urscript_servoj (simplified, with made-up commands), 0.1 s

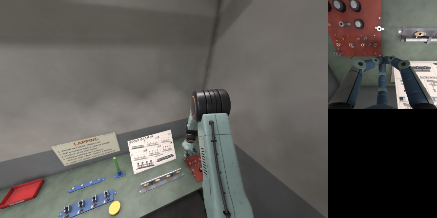R joints 42 33 109 8 32 -90, 335 -323 115, 0 -1 -100, 75 66 -1, 0, tips 0 -8 146, 7 4 146, -7 4 147. Torso joints 288. Base. Camera 41 152 800, 67 -56 -49, -64 -77 0
servoj([0.7358, 0.5806, 1.9081, 0.1442, 0.5562, -1.5759])
rq_move(254)
set_thumb([0.000, -0.008, 0.146])
set_index([0.007, 0.004, 0.146])
set_middle([-0.007, 0.004, 0.147])
set_torso([0.288])
set_base([0.000, 0.000, 0.0000])

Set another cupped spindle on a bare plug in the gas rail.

servoj([0.6465, 0.5155, 2.0027, 0.1520, 0.5300, -1.4961])
rq_move(255)
set_thumb([0.000, -0.001, 0.143])
set_index([-0.001, 0.000, 0.142])
set_middle([0.001, 0.000, 0.141])
